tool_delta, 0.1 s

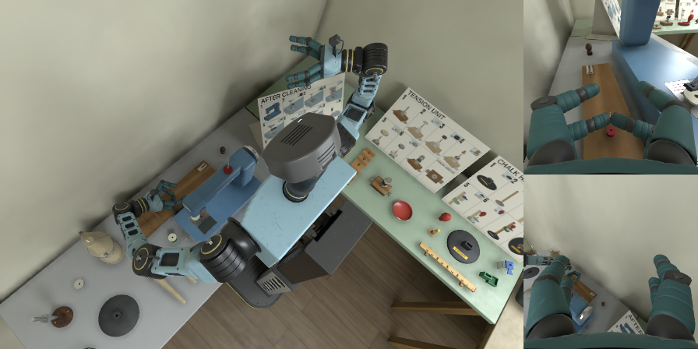R 167 671 629, -95 28 12, 9 -10 99, 112, tips 19 -66 131, 19 66 131, -19 66 131, -19 -66 131. L -205 1224 419, 77 34 54, 57 0 -82, 47, tips 19 42 131, 19 -21 121, -19 -8 108, -19 7 109. Base. Camera 1290, 11 92 38, 99 -12 0

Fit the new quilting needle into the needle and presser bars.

R500500500500500500500 L519500492500501500501t500500500i500500500m500502499r500498499 B500500500
